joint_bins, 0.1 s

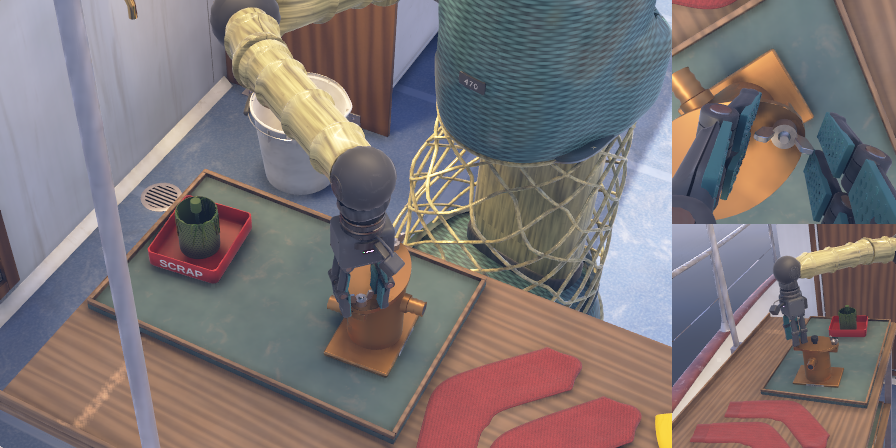R joints 104 3 90 71 103 95 -170, 783 220 1012, -1 1 -100, 86 -52 -1, 45. Torso joints 517. Camera 1635 905 2259, -53 -46 -71, -66 75 1

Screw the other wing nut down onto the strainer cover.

128 128 128 128 128 128 127 11 128
